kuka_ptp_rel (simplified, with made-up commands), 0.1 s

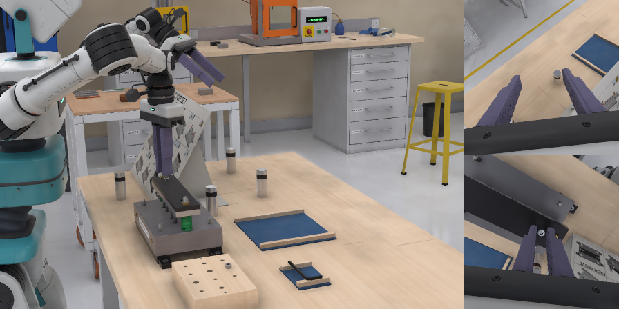R joints 123 32 -114 114 -65 76 44, 385 -117 159, -1 -1 -100, -48 88 0, 17. L joints 93 61 -65 114 81 -69 -153, 556 192 322, 67 -37 -64, -48 -88 0, 72. Torso joints 377. Base. Camera 307 -1744 636, 14 95 -27, 99 -16 -3

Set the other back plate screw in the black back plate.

R: PTP_REL {A1 1.31, A2 1.58, A3 1.15, A4 -0.01, A5 1.23, A6 2.29, A7 -2.38}
